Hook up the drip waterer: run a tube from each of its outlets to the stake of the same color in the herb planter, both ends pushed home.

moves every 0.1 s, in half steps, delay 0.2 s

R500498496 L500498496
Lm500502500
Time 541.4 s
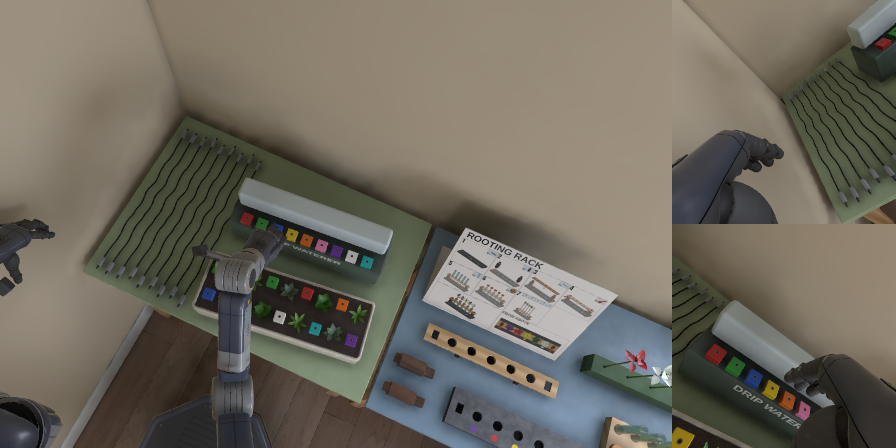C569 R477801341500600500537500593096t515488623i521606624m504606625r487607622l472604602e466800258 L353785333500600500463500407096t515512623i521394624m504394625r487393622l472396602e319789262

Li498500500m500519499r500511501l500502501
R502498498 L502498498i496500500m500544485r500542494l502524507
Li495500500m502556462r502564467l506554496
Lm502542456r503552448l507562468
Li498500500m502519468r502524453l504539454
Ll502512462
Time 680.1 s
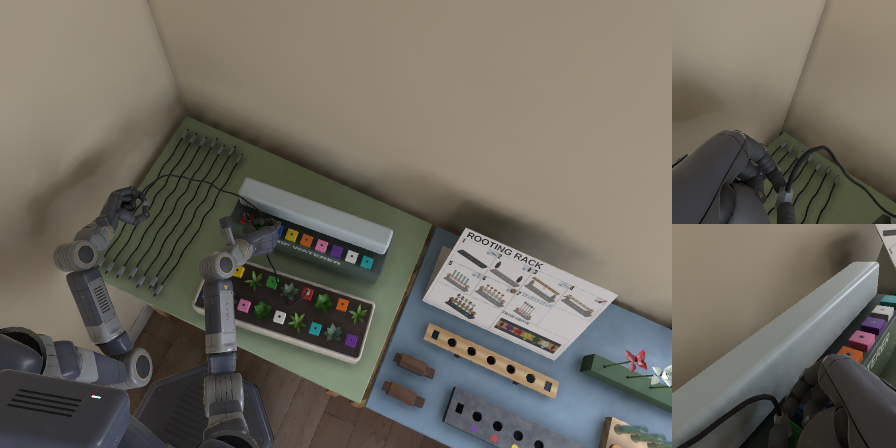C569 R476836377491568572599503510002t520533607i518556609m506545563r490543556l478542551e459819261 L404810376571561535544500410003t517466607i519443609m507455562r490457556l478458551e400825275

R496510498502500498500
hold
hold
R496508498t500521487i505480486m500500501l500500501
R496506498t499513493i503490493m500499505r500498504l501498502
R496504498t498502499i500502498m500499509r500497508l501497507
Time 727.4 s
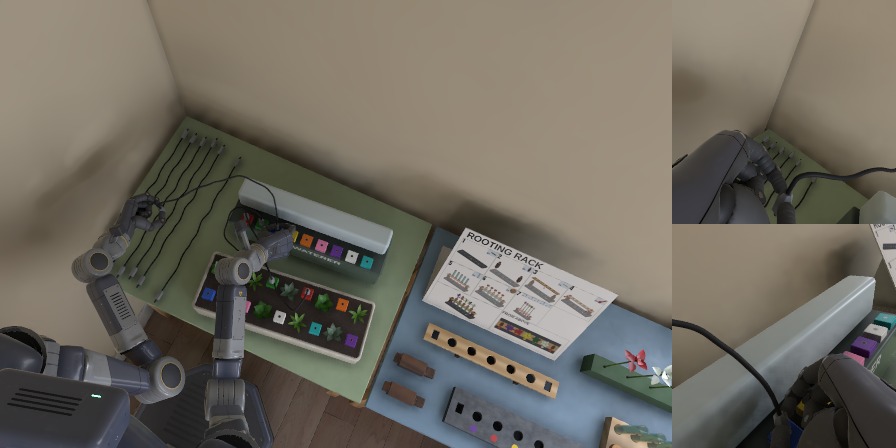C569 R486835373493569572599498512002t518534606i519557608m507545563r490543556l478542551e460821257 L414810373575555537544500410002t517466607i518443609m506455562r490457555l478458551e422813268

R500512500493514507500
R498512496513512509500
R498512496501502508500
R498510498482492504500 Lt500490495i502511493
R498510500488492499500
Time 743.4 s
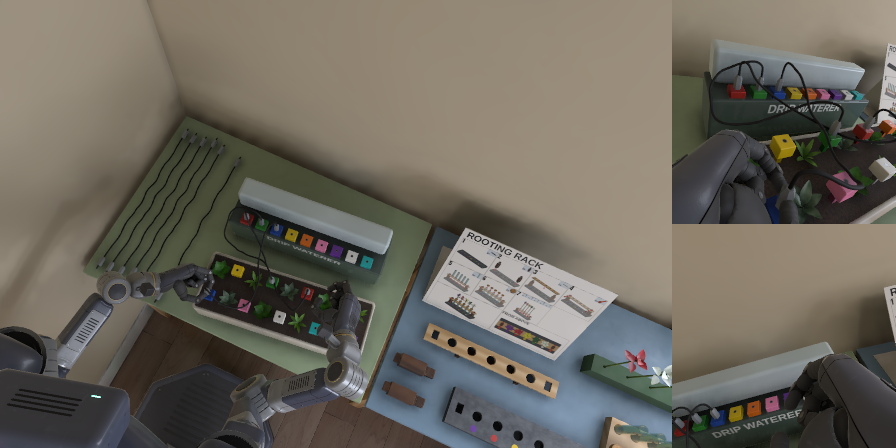C569 R515795316445563554570500571012t517528606i517566608m507544574r490541566l478539560e477822257 L443836325570561462453498412002t520465607i519442609m506455562r490457555l478458551e350823260

Lt498483490i503518487
L498506496t499494497i501507496
Lt500501500i500499500
L498504498t500502500i499498500
L498500498t500504500i499496500
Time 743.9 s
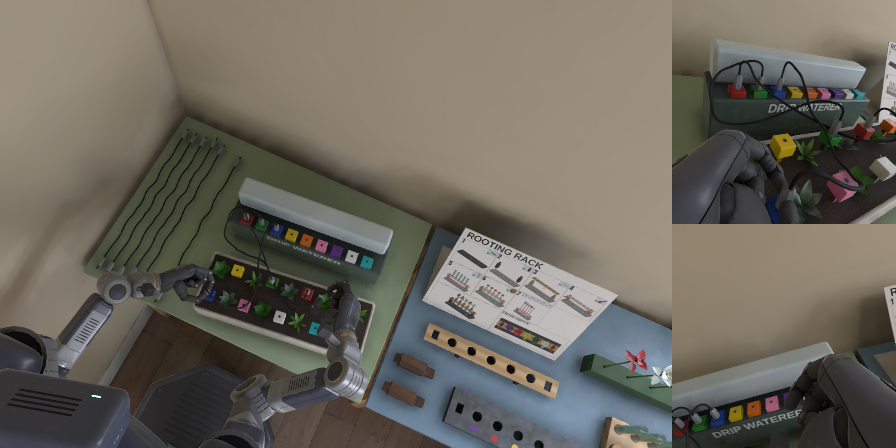C569 R515795316445563554570500571012t517528606i517566608m507544574r490541566l478539560e477822257 L443836325569561462453498412002t519466607i519442609m506455562r490457555l478458551e350823260

L500486498t500504501i499496500
L502476498t500503500i500497500
L504472498t499500500i500498500m500501505r500502504l500502504
L506472499t499499499i500499499m500501506l500501503
L504482498m500499507r500502507l501502506
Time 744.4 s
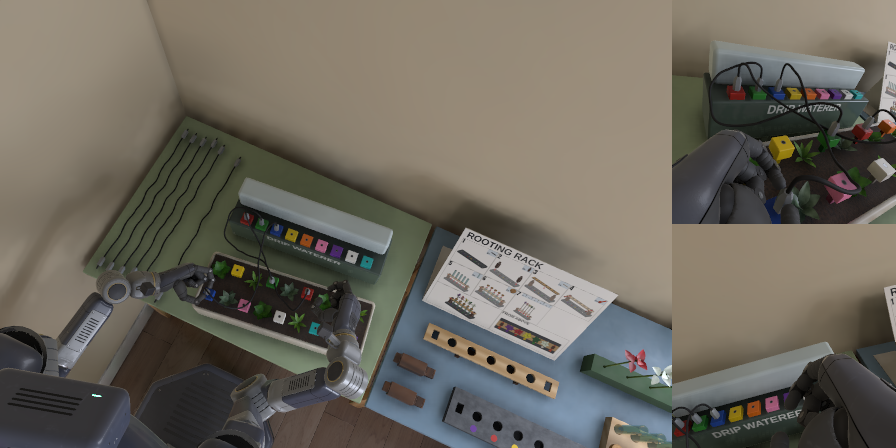C569 R515795316445563554570500571012t517528606i517566608m507544574r490541566l478539560e477822258 L443834325569561462453497412009t519470608i518438609m506455562r490457555l478458551e351824260

Lt499499499m500500506r500500504
Lm500500505r500500502l500500503
Lt499500500m500501504r500500502l500500502
Lt499496500i500504500r500501504l501500503
Lt500495500i501505500
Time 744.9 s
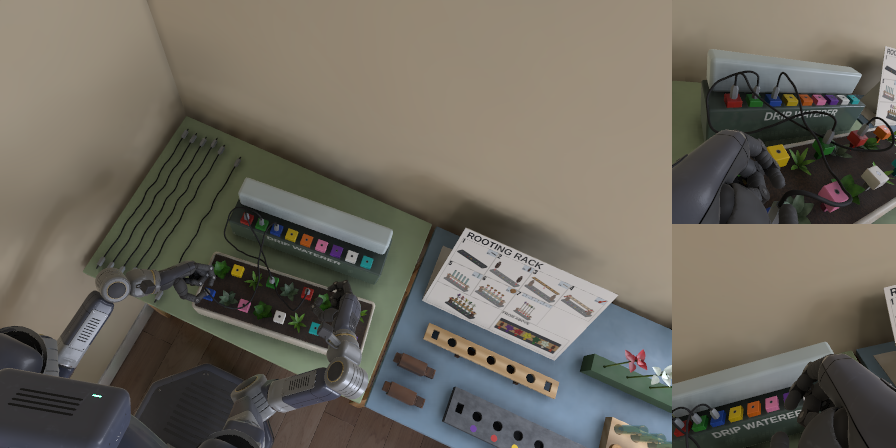C569 R515795316445563554570500571012t517528606i517566608m507544574r490541566l478539560e477822257 L444831325569561462453497412008t518469606i518437608m506456573r490459563l478460557e354825261

Lt500496500i500505500m500500501
Lt500498500i500505500
Lt500499500i500505500
Lt500499500i501505500
Lt500498500i501505500
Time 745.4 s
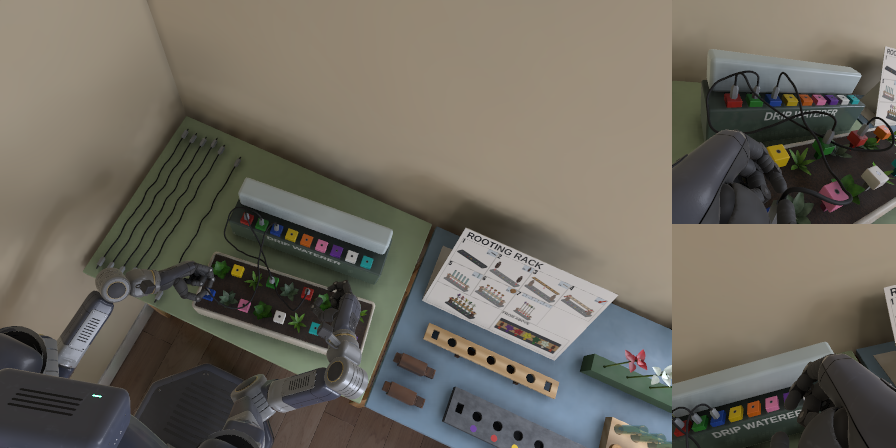C569 R515795316445563554570500571012t517528606i517566608m507544574r490541566l478539560e477822257 L444831325569561462453497412000t517464606i518443608m506457574r490460566l479461560e354825261

Lt500497500i501505499
Lt500497500i501505499
Lt500495499i501506498
Lt500494497i501506496r500500499l500500499
Lt502482489i503517487m500500497r500500497l500500497
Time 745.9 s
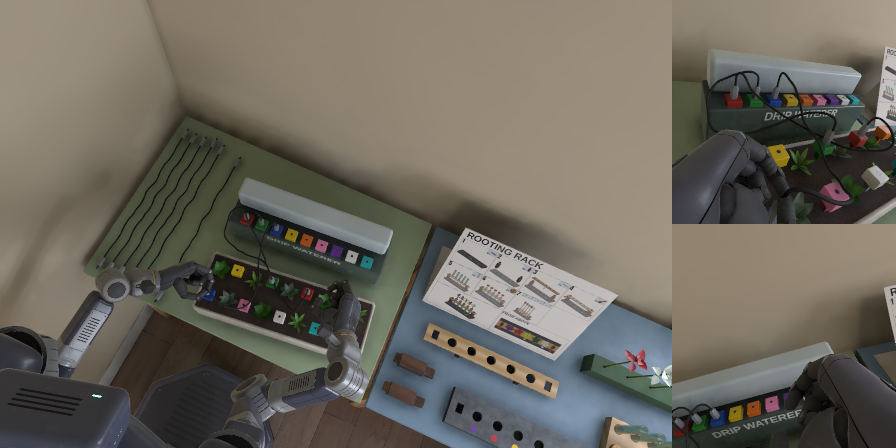C569 R515795316445563554570500571012t517528606i517566608m507544574r490541566l478539560e477822257 L444831325569561462453497412000t518463607i519447609m506457574r490460566l479461560e354825261

Lt504473479i506525477
Lt504471477i506526475m500500497r500500497
Lm500500497r500500497l501499498
Lt504473479i506526477m500500497l501499498
Lm500500497r500500497l501499498
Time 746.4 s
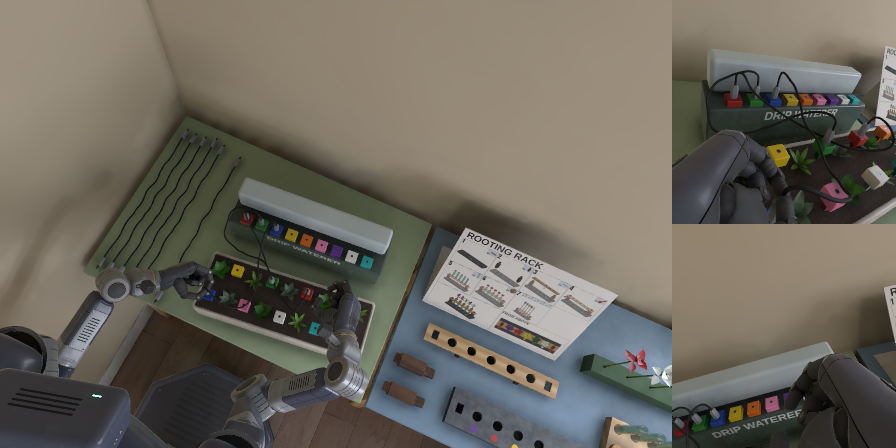C569 R515795316445563554570500571012t517528606i517566608m507544574r490541566l478539560e477822257 L444831325569561462453497412000t518461605i519448608m506456571r490460563l479461557e354825261

Lm500500497r500500497l500500498
Lm500500497l500500498
L498504498m500500497r500499497l500500498
L498508498500498500500m500500497l500499498
L496514498500490500500l500499498
L496520500500484500500m500499498r500499499
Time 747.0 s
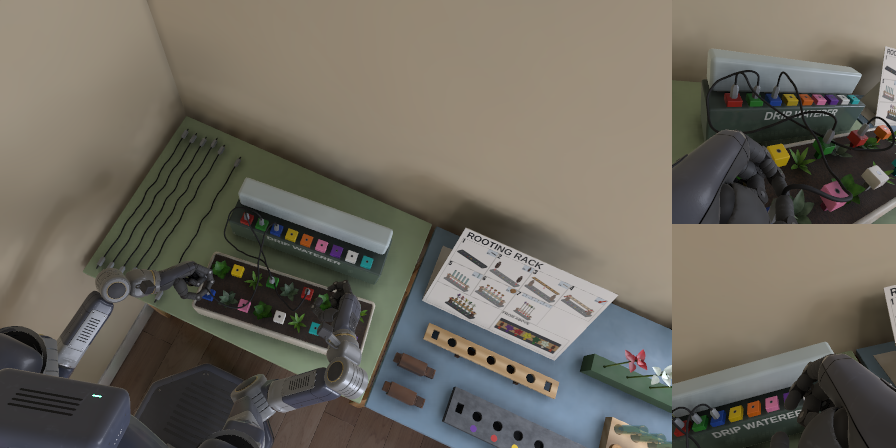C569 R515795316445563554570500571012t517528606i517566608m507544574r490541566l478539560e477822257 L444831325569561462453497412000t518461605i519448608m507456565r490459558l478459553e353824261

L496526500500496502500i506526478r500499499l500499499
L496532500500514504500m500499499
L496536500498526504500t504474481r500499499e527514518
L498536500498524504500t503477485i505524483
L496536502498506504500t502479488i504522486
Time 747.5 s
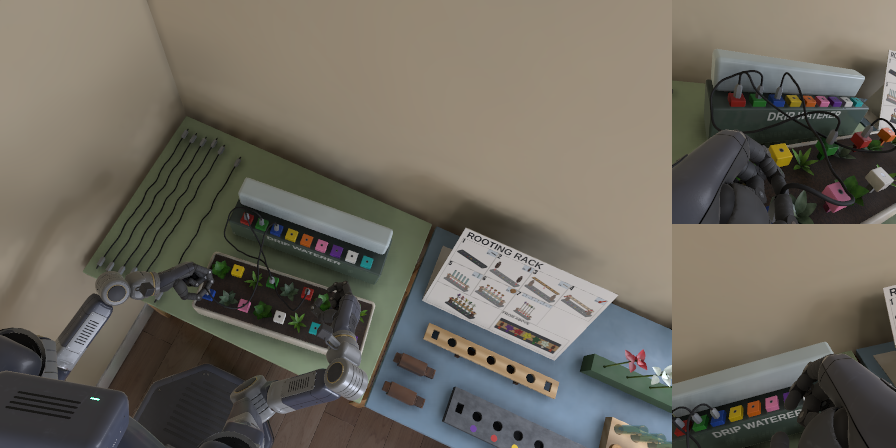C569 R515795316445563554570500571012t517528606i517566608m507544574r490541566l478539560e477822257 L444832325570561462453499412000t519460603i520447606m507455563r490458556l478458551e351823260

L492534501497486506500t502482491i504520489m500500501r500500501l501501501
L490530499497476506500t501484493i503517492m500500502
L490528497498478504500t501487495i503515494m500501502r500500502l501501502
L492526497496496504500t500489497i502512496m500501503r500500502
L496524498496514504500t500492498i501510497r500501502l500501502
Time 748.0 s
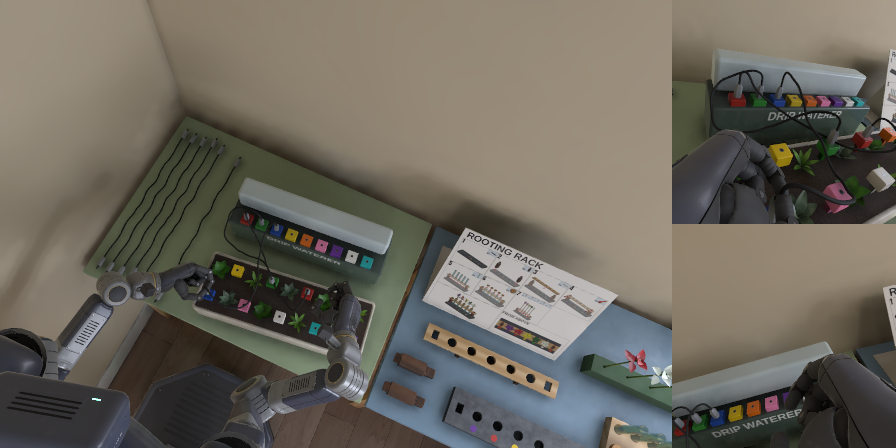C569 R515795316445563554570500571012t517528606i517566608m507544574r490541566l478539560e477822257 L444832325572561466458499409000t519461603i520448605m507455564r490458557l479459552e350823260

L498524500498514502500t500495500i501507499m500500503r500501502l500501502
Lt499496501i500505500m500500503r500501503l500501502
Lm500500503l500501502
Lr500500502
L496522498m500500502l501500501
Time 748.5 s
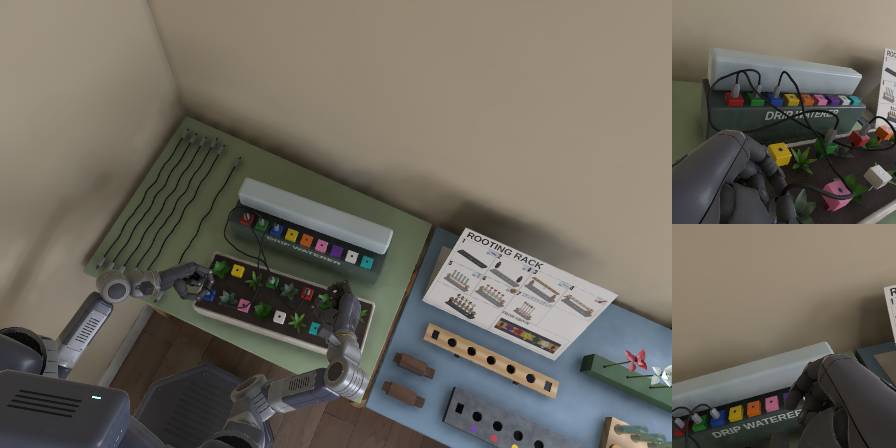C569 R515795316445563554570500572012t517528606i517566608m507544574r490541566l478539560e477822258 L444832325570561462454499411000t519463605i519448606m507456568r490459561l478460555e351824261

L496516498t499498500i500501500m500500502r500500502l501500502
L496510498t499503501i499494501m500500502
L496504498t499507502i499489501m500501503r500501503l500500502
L496498498t498509503i498488501m500500502r499500502l500500502
L477492508t498508502m500500502r499500502
L458490520t499503500i499497500r500500501e506500501
